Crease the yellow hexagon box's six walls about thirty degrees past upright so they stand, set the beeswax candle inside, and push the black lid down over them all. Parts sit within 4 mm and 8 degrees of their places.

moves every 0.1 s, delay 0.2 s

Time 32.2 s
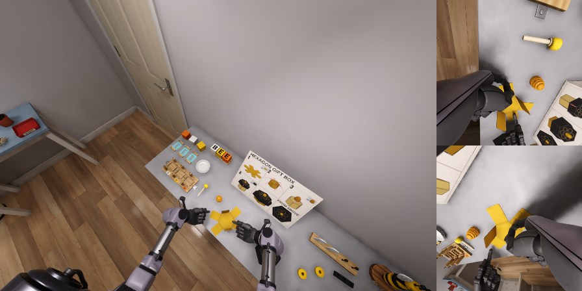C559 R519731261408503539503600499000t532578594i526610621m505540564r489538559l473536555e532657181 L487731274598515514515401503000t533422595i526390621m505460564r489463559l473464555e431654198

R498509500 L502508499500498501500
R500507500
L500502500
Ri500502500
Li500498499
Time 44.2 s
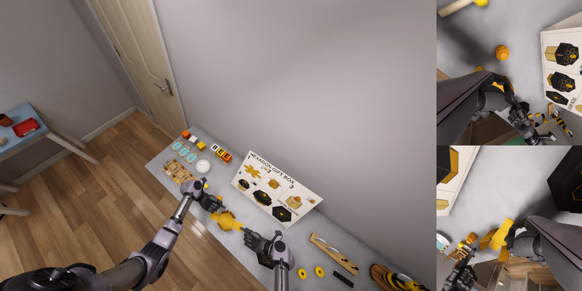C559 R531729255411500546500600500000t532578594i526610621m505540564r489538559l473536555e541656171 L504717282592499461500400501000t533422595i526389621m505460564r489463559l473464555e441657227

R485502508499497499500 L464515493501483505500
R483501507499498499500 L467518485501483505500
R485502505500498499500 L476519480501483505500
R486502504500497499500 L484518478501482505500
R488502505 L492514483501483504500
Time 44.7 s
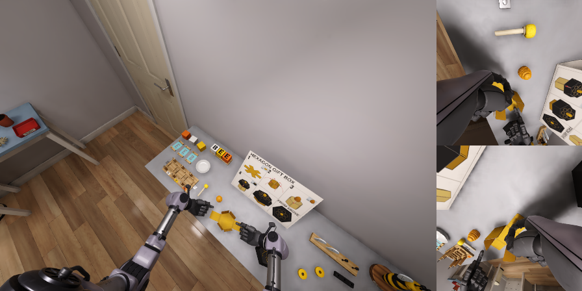C559 R524729259409502542502600500000t532578594i526610621m505540564r489538559l473536555e535657177 L488726279599509491509400501000t533422595i526389621m505460564r489463559l473464555e428656211

R489502505499498499500 L498511488500484504500
R490503504499498499500 L502508493500487504500
R491503504500498499500 L503506496501489503500
R493505503500498499500 L503506498501492502500
R497508501 L502508499
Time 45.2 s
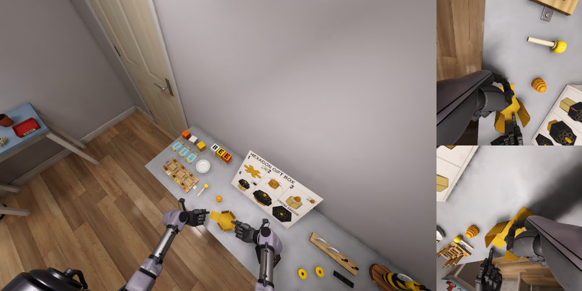C559 R518731261408503538503600499000t532578594i526610621m505540564r489538559l473536555e531657181 L487731274597516518516401503000t533422595i526389621m505460564r489463559l473464555e431653197

R500507501 L501507500
R501504500 L501503500
hold
hold
Ri500503499 Li500497498
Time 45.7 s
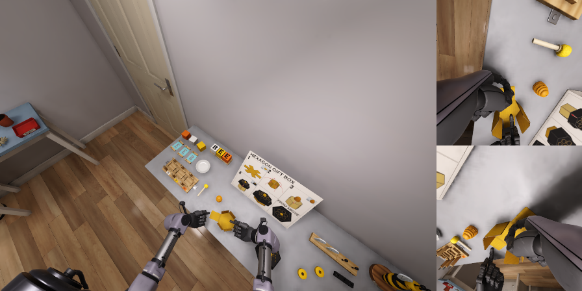C559 R517733262407504537504600499000t532578594i526608622m505540564r489538559l473536555e532657183 L487734274596517521517401503000t533422595i526392622m505460564r489463559l473464555e432653197

R500501499
R499502499i500504498 L503500499i500496498
L505500498i500497499
Ri501506498 L506500498i500498499
R499501500 L504500498i500498499
Ri501507498 L503501498
Ri501508497 L503496498i500499500
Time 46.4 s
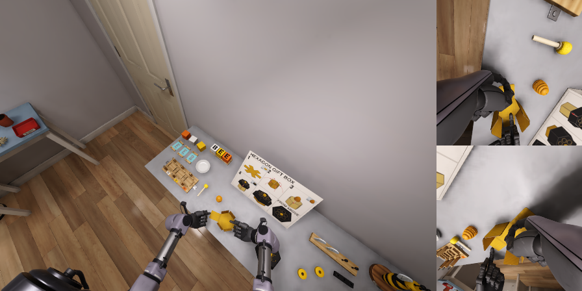C559 R517734262407504537504600499000t532578594i526607622m505540564r489538559l473536555e531657183 L489734273596517521517401503000t533422595i526391621m505460564r489463559l473464555e434653196

R499500499 L504488498
L506480497499501498500i500499500
Ri501508496 L509475495500503497500i500499500
Ri501509496 L509479495500503496500i500500501
L505489498500502497500i500502501
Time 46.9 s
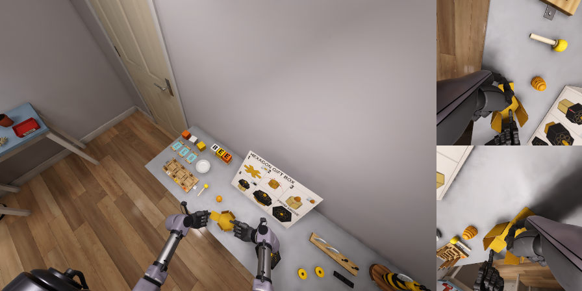C559 R517734262407504537504600499000t532578594i526608622m505540564r489538559l473536555e531657183 L490728272597517520517401503000t533422595i527386619m505460564r489463559l473464555e436652192

R500500500 Li500504502
Ri501510496 Li500505502
Ri501510496
L499500500
R501501498 L492500502500502502500i500502501
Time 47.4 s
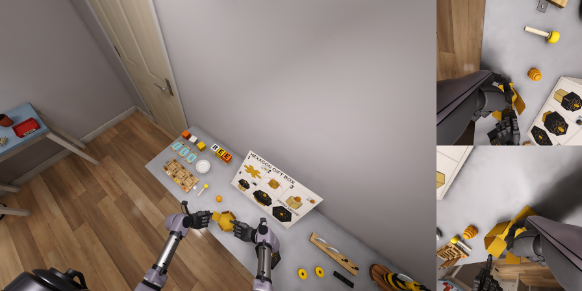C559 R517733262407504537504600499000t532578594i526609622m505540564r489538559l473536555e531657183 L492724271597514517514401503000t533422595i527388621m505460564r489463559l473464555e436652191

R502501498500499501500i501510495 L485503504500505503500i500502501
R502502498 L485514505500510503500i500501500
R502502498499499500500 L490524504500514501500
L496522502500515500500i500499499
L501516499500514500500
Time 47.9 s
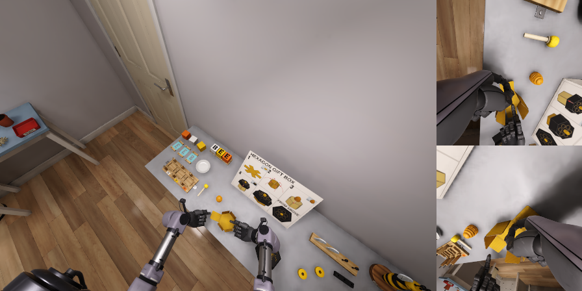C559 R517733262407503536503600500000t532578594i526609621m505540564r489538559l473536555e532657184 L487728273598517507517402501000t533422595i526391622m505460564r489463559l473464555e430654199

L508508496499512499500
L513501495499510497500
L514490495499511495500
L512482496499511493500
Ri501510496 L516479497498511491500
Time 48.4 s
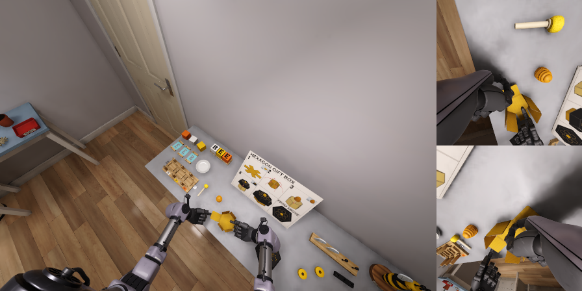C559 R517733262407503536503600499000t532578594i526609621m505540564r489538559l473536555e532657184 L490733271598514484513401498000t533422595i526390621m505460564r489463559l473464555e432656209

L521482494497511490500
L526493493497509490500
L526506492497505491500i500501501
L520516494497502493500
R501501498499501499500i501510495 L511521497
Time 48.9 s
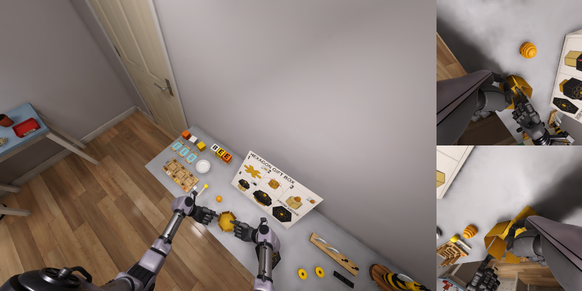C559 R517733262407503536503600499000t532578594i526610622m505540564r489538559l473536555e532657184 L501725267594497466497400501000t533422595i526390621m505460564r489463559l473464555e438657215

R502495498499505498500 L502517500500500499500
R505488495499510497500i501510495 L498511500
R518487489498513496500i501507497 L497506500
R531490484497516496500i500498502 Li500498499
R539498482497517495500i499493504
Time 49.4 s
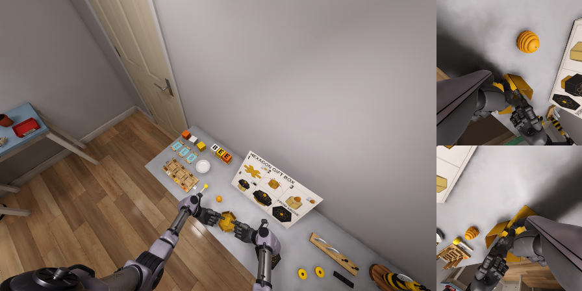C559 R519730260411506544506600497000t532578594i527619617m505540564r489538559l473536555e529656175 L504732266593491465491400503000t533422595i526391622m505460564r489463559l473464555e440657222

R535505483497517496500i499491504
R521510489497518497500 L499500500i500498499
R507511497498518497500
R497510501499517498500 Li500497499
R494506502499516500500
